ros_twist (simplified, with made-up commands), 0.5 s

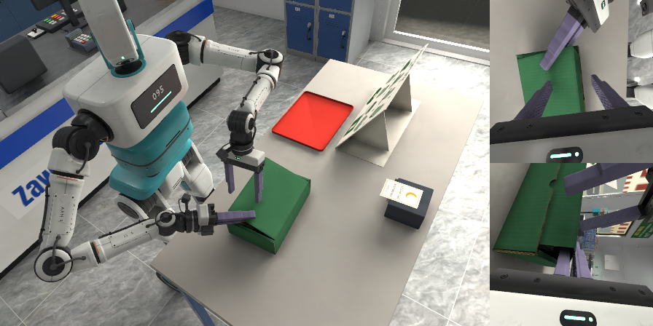R 458 -88 888, 75 61 -25, 31 1 95, 7. L 409 -32 910, 6 -26 -96, -100 2 -7, 90. Base. Camera 814 -559 1818, -39 53 -75, 88 47 -12

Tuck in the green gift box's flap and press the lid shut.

right_twist: {linear: {x: -0.064, y: -0.050, z: 0.012}, angular: {x: 0.00, y: 0.00, z: 0.00}}
right_gripper: {position: 0.026}
left_twist: {linear: {x: 0.000, y: 0.000, z: 0.000}, angular: {x: 0.00, y: 0.00, z: 0.00}}
left_gripper: {position: 0.090}
cmd_vel: {linear: {x: 0.000, y: 0.000}, angular: {z: 0.000}}
